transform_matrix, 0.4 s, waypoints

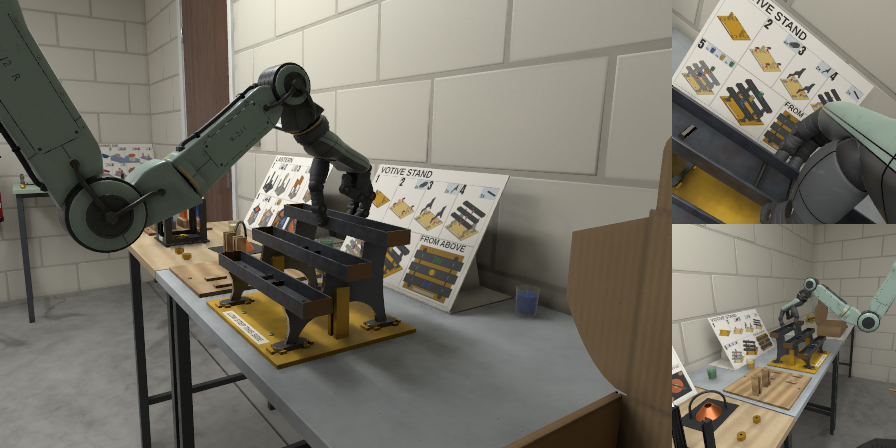R 645 158 180, 1 2 -100, 99 17 1, 47, tips 19 22 149, 31 88 150, 8 88 150, -13 52 67. Base. Camera 292 -689 329, 37 91 -18, 93 -38 1
matrix: -0.169 0.986 0.006 0.645 0.986 0.169 0.019 0.158 0.017 0.009 -1.000 0.180; gripper: 0.047; thumb: 0.019 0.022 0.149; index: 0.031 0.088 0.150; middle: 0.008 0.088 0.150; ring: -0.013 0.052 0.067
base: 0.000 0.000 0.000

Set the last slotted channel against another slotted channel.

matrix: -0.185 0.983 0.006 0.648 0.983 0.185 0.005 0.164 0.004 0.007 -1.000 0.204; gripper: 0.051; thumb: 0.019 0.018 0.149; index: 0.031 0.091 0.150; middle: 0.008 0.092 0.150
